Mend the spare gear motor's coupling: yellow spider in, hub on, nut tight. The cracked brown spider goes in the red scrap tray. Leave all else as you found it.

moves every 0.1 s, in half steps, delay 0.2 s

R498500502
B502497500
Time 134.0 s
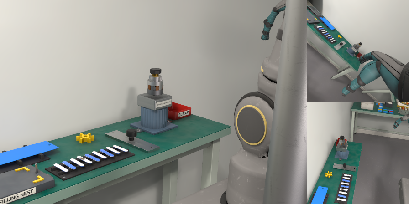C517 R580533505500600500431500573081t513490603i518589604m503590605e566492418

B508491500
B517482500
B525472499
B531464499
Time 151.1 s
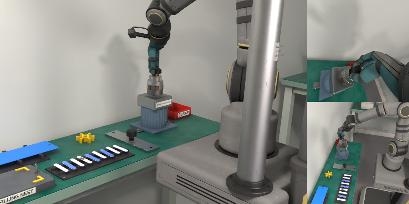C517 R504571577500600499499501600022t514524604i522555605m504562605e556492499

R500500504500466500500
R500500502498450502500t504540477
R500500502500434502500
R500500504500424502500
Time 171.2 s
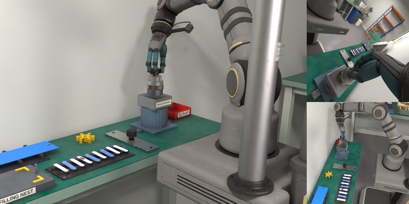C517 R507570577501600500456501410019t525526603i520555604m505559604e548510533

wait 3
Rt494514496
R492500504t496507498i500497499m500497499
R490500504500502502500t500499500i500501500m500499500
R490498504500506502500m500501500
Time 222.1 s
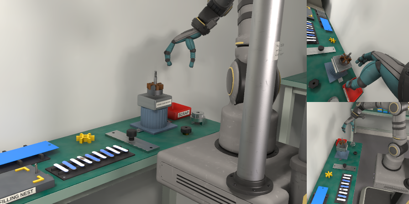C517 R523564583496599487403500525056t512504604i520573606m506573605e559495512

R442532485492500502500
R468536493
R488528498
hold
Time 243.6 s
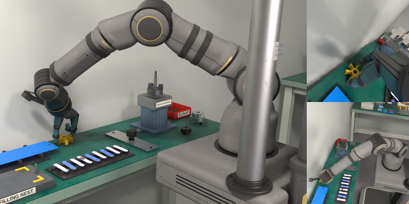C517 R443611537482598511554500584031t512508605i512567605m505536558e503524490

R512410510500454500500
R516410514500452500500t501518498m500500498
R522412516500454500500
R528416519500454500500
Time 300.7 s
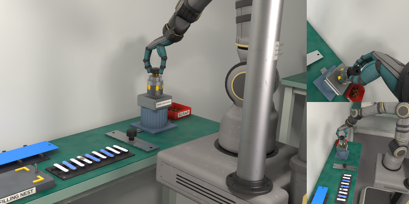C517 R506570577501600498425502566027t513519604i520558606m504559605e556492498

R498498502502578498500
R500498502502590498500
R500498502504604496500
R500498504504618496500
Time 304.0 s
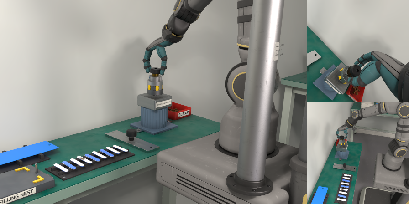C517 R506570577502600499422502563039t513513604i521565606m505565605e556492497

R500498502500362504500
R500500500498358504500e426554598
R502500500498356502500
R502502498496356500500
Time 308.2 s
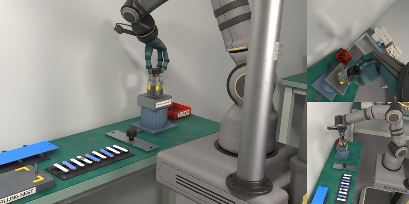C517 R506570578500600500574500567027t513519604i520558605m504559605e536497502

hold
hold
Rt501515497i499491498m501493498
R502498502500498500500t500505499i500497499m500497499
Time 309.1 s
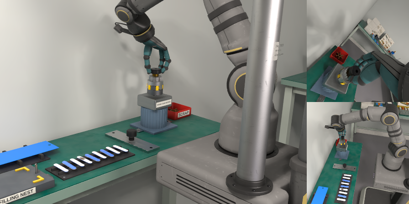C517 R506570578501600500582499557030t514517605i520559605m504560605e533499503

R500500500498378500500m500504500
R500500498498368502500m501502500
R498500498498370502500t500499500
R498498498500384502500
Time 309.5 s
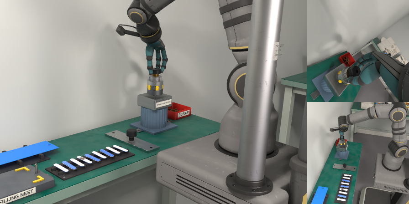C517 R506570578501600499543500590038t513514605i520564605m504565605e545494499

R500498500500402502500
R502498502500416502500t500501500
R502498502500422502500
R502498504500422502500
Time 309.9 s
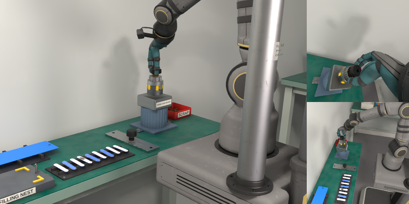C517 R505571577502600499480502598040t513513605i520565605m505565605e557491496

R500498504500422502500
R498496502500420502500
R498498502500408502500
R498496500500388504500
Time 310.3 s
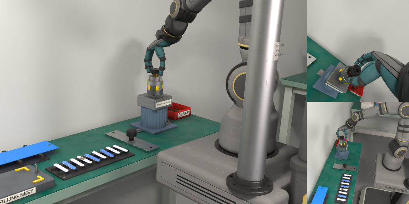C517 R506571577502600498434502575039t513514605i520565605m505565605e557491497

R498496502500372504500
R498498502500360504500e418542588
R500500502498358504500
R502502500498356502500
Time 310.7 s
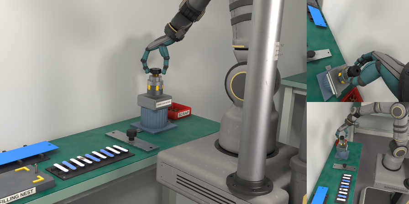C517 R506570577502600499403502525039t513514605i520565605m505565605e549494504

R502502500496356502500
R504502500496356500500
R504502500496384500500
R502502500498428500500
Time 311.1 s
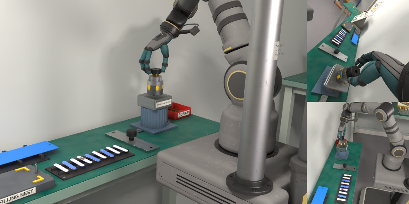C517 R506570577501600501417501445039t513514605i520565605m505565605e537503520

R502500500
hold
hold
hold
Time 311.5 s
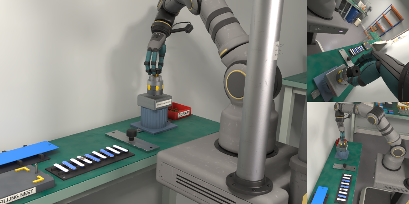C517 R506570577500600500454500411039t513514605i520565605m505565605e534511528

Rt500505500i500495500m500495500
hold
R500500500500502500500i500494500m500495500
Rt499500500i500494500m500495500
R500500500500508500500i500494500m500499500
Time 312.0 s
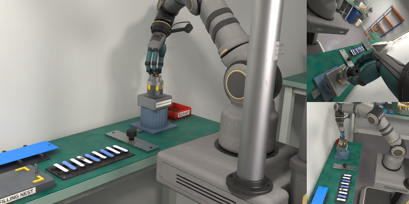C517 R506570577501600500456500410033t513516605i520562605m505562605e534511528

R500500500500516500500t500502500i499499500e498496492
R500500500500540500500t501511498i499497499m500496499
R500500500500568500500t502518496i499494498m500492497
R498498500500600500500t502516496i499493498m500493497
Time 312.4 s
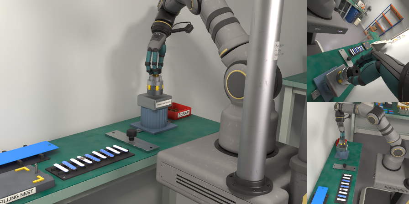C517 R506570577501600500452500412031t512515605i521558606m505560606e534510527

R498498500500622500500t502516496i499492498m500492497
R498498500500634500500
R498498500502640500500t502518496i498491498m499492498
R498498500502642500500t502520495i498490498m499491498
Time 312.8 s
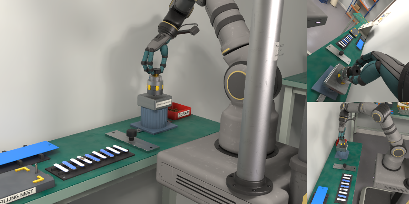C517 R506571577501600500416501446028t513518604i521558605m506559605e538503520

R500498500502638500500t502522494i498490497m499490497
R500498502500622500500
R500498502502604500500
R500498502502590500500t504521494
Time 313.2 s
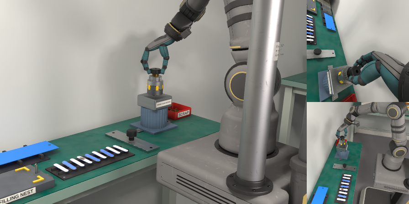C517 R506571577502600499403502525027t512518604i520557605m505559605e549494504

R500498502502582500500
R500498502502578500500
R498498502502576500500
R498498502502578498500
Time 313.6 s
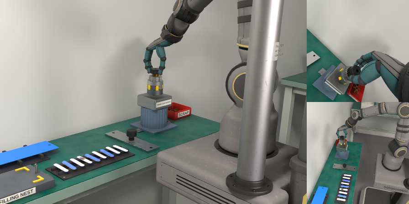C517 R506571577501600498433502574027t513520604i520559605m505560605e557492497

R500498504502588498500
R500498504504602498500
R500498504504618496500t503519495i498488497m500488496
R502496506504630496500
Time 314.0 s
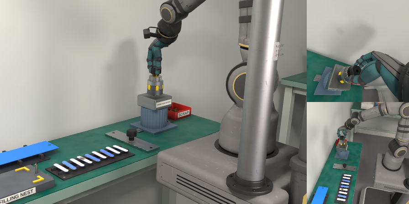C517 R506571577500600498473502596027t513520604i520559605m504560605e557491496

R502496504504638496500e391528528
R502498504502640496500
R502498502502616496500
R500498500502572498500
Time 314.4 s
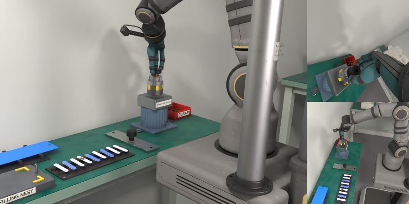C517 R506571578500600499544501590027t514519605i520558605m504559605e545494499

hold
Rt501521494m501490496
hold
hold
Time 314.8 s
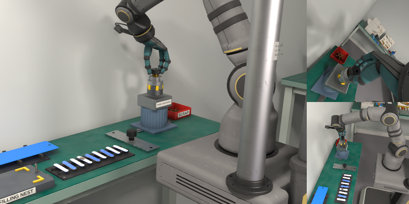C517 R506571578500600500582500557027t513519605i520558605m504559605e532499503

Rt501511498i499494499m500495499
Rt501500500i500499500m499500500
R500498502500494500500t500499500i500501500m499501500
R500500502500484500500t500498500i500501500m500501500
R500500500500460500500t500498500i500502500m500502500
R500500500498432500500t500498500i500503500m500502500
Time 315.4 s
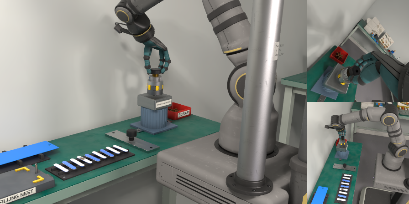C517 R506570578501600500582500557030t514517605i520559606m505560606e532499503

R500500500498400500500t500496500i500505500m500505500
R500500500498378500500t499497500m501503500
R500500498500368500500t499499500
R500500496500366502500
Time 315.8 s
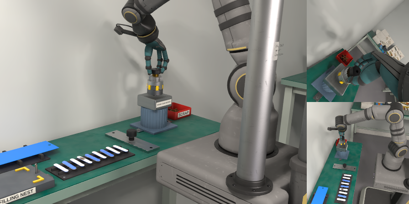C517 R506571578501600499559500581035t513515605i520562606m505563606e540495500

R500498498500382502500
R500498500500400502500
R502498502500416502500
R502498502500422502500
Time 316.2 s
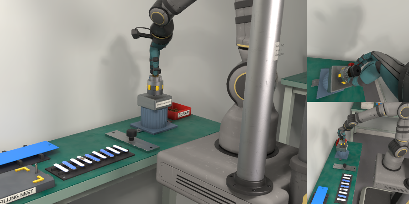C517 R505571577501600499495501600039t513513605i520565606m506565606e555492496

R502498504500424502500
R500498504500424500500
R498496504502422502500
R498498502500410502500
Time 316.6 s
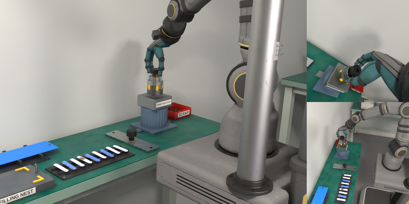C517 R506571577501600498442502582039t513514605i520565606m506565606e558491496

R498496502500390502500
R498496502500372504500
R498498502500360504500
R500500500498358504500e424556598
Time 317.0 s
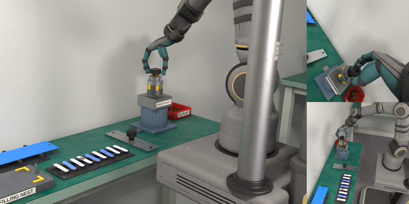C517 R506571577503600499410503543039t513514605i520565606m506565606e552493501

R502502500496356502500
R504502498496356500500
R504502500496356500500
R504502500496384500500
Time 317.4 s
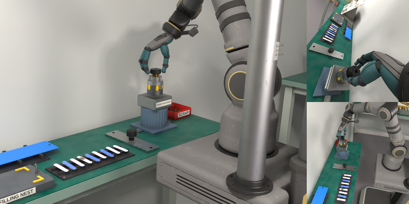C517 R506570578501600501407501464039t513514605i520565606m506565606e539501516

R502502500496428500500
hold
hold
hold
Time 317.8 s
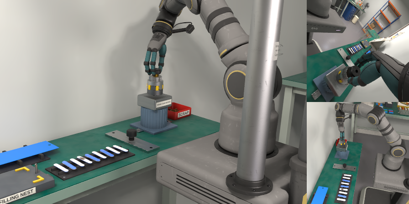C517 R506570577500600500452500412039t513514605i520565606m506565606e533511527

hold
Rt500506500i500494500m500494500
hold
Rt500506500i500494500m500494500
Rt500500499i500493500m500494500
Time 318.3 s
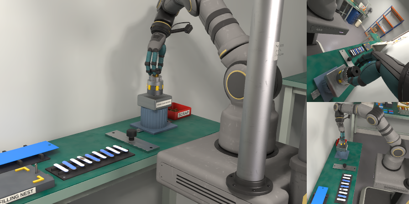C517 R506571577501600499456500410037t513514605i520564606m506564606e533511528

Ri500493499m500499499
Rt501509498i499495499m500495498
Rt502527493i498490497m499489495
Rt503534489i498487495m499485494
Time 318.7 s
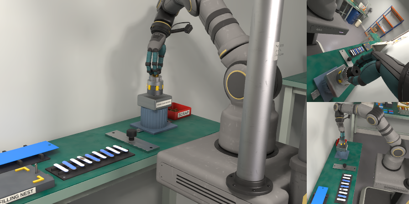C517 R506571577501600499456500410030t512516605i521558606m506559606e533511528

R500498502500508500500i498486495
R500498500500522500500i498485495m500485494
R500498500502542500500
R500498500502556500500e509472470
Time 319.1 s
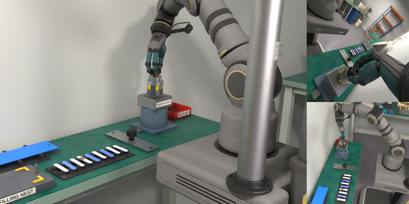C517 R506571577501600499456500410026t512518604i521557605m505558605e533511528

R500498500502566500500
R498498500500572500500
R498498500500568500500
R500498500500558500500t506531488m499484494
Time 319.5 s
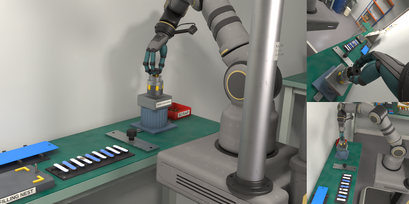C517 R506571577501600500432501427026t511519604i521556605m506559605e535507524

R500498500500550500500
R500498500500544500500t507533487i496485494m499483493
R498498500500544500500t508536485i496482494m499481492
R498498502500542500500t509540482i496481493m498479491
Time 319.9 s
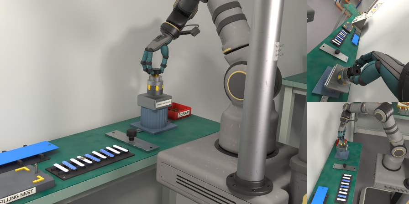C517 R506571577501600500412501453026t510519604i522556605m506559605e538502518

R498498502500542500500t510541480i496479492m498478490
R500498502500542500500m499479490
R500498502502544500500
R500498502502544500500
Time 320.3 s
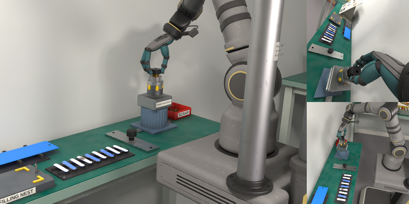C517 R506571577501600499402501479026t511519604i520556605m503558605e541499513

R500498502500544500500
R500498504500544500500
R500498504500540500500
R500498502500530500500
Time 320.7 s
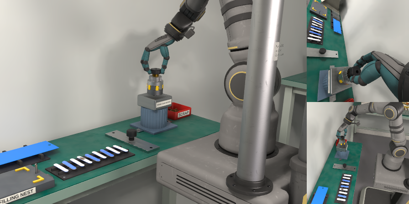C517 R506571577501600500400501504026t509518604i519556605m506558605e545496508

R500498502500522500500t513542479
R500498502500518500500
R500498502500516500500
R500498502500516500500
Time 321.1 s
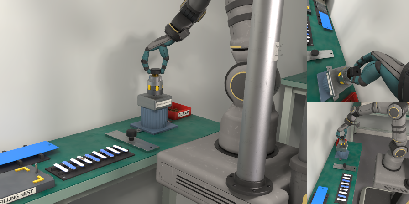C517 R506571577501600499402501522026t507519604i519556605m507558605e548494504

R500498502502516500500t516542479
R500498502500516500500
R500498502500516500500
R500498502500516500500
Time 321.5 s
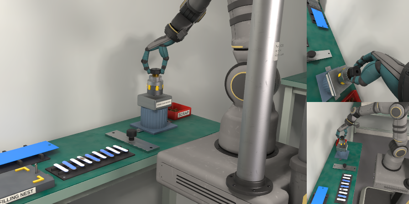C517 R506571577500600499405501530026t507519604i519556605m507558605e550493503

R500498502500516500500
R500498502500516500500t517542478m497478490
R500498502500516500500
R500498502500516500500
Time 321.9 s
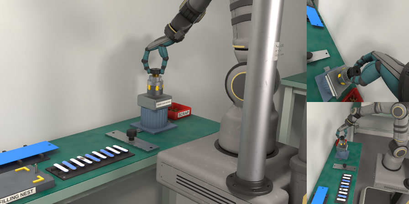C517 R505571577500600500408500539026t507519604i519556605m507558605e551493501

R500498502500518500500
R502498504502518498500m496477489
R504498506502518498500t503536481m496477488
R512498504500516498500t492518491i499481492m496479490
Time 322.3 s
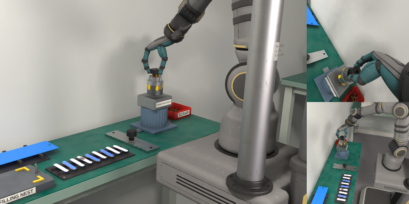C517 R505571577500600499411500546021t520522604i518555605m508558605e553492500

R516496502500520500500t492503502
R518496502500530500500t493503501i500483493
R518496502500532500500t495503499
Rt494504497
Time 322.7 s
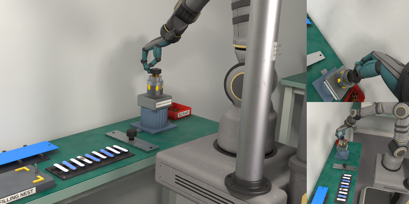C517 R503571577501600500416501554000t523553591i515548603m507551604e554492499

Rt491508496i496481492m494479490
Rt490509495m494478489
Rt490506498i495484493m495480491
R518500500t491498502i498487494m496483492
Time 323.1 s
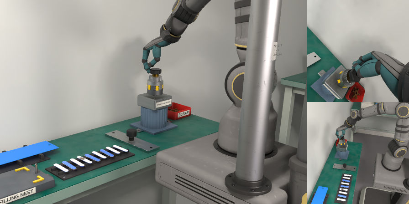C517 R504571578500600500424501565000t528551593i522547604m509552605e556492498

Rt490492505i498492496m498487494
Rt487487508i497497498m499490496
R504498500500500500500t488480510i500501499m497494498
Rt489479510i501501500m498494498
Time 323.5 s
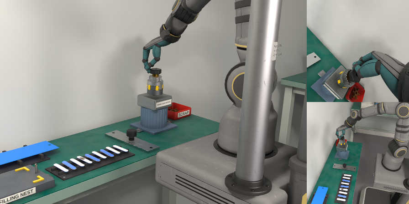C517 R503570578500600500424500565000t526550594i519547605m508552606e556492498

hold
Rt490483506
Rm500495498
R512500502t492484505m500496498
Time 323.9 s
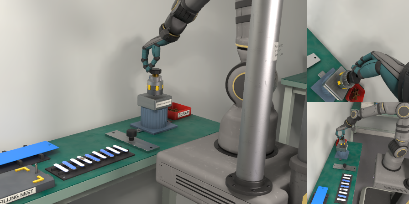C517 R503570577500600500424500565000t524544599i519549604m505552606e555492498

R514490502t491480506i501505501m500502499
R518482502t490473506i501513501m500510500
R520476504t490471505i500517500m500514499
R522478506t488471504i500513500m500513500
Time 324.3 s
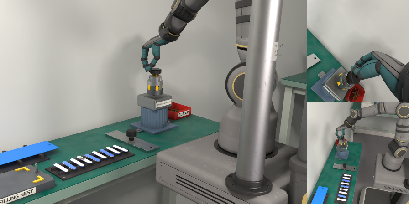C517 R503569577500600500424500565000t524540600i519552605m505553606e556492498

Rt487476501m500507500
Rt495491500i500502500
R500498500t499500500
Rt501505500i500499500
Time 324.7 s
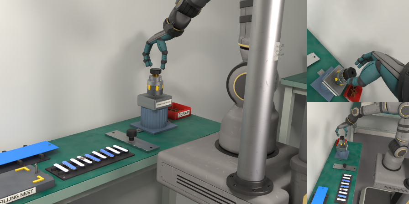C517 R506566578500600500424500565045t512509605i520567605m505566606e558492497

hold
R500500500
R500502500500474500500
R500502500500438500500
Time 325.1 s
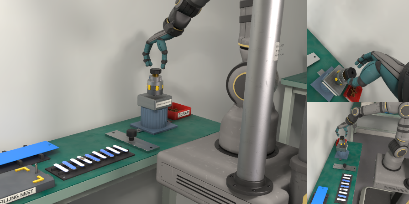C517 R506566578500600500424500565042t512512605i520566605m505566606e558492497

R500500500500404500500
R500498502500384502500
R500496502500376502500
R500498502500372502500
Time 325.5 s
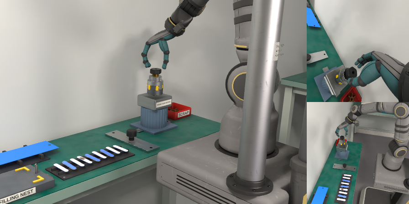C517 R506566577501600499409501542041t512512605i520566605m505566606e553492500

R502500502498370502500
R502502500498370502500
R504502500498390502500
R502502500498430500500
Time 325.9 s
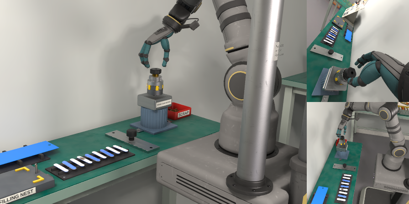C517 R506565578501600501408501461041t512512605i520566605m505566606e541499513

R502500500498468500500
hold
hold
hold
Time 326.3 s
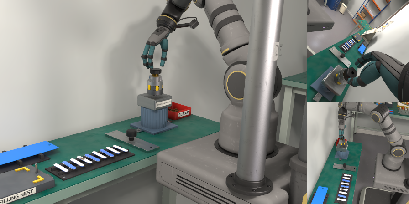C517 R506566577500600500431500428041t512512605i520566605m505566606e536506523

R498512500500500500500
R498522500
R498528500
R500524500
R500516500
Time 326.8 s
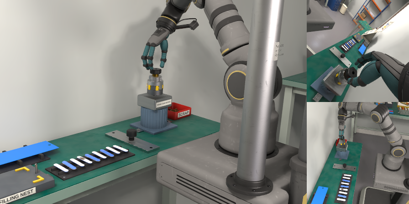C517 R506567577500600500431500428041t512512605i520566605m505566606e536506523

hold
hold
hold
Rt500503500i500497500m500496500
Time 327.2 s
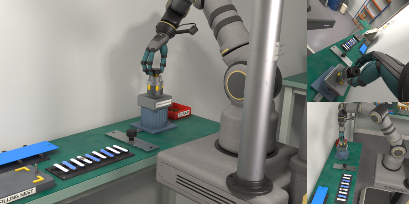C517 R506571577500600500431500428041t512512605i520566605m505566606e536507524

Rt500505500i500495500m500494500
hold
Rt500505500i500495500m500494500
Rt500499500i500495500m500494500
Ri500495500m500494500
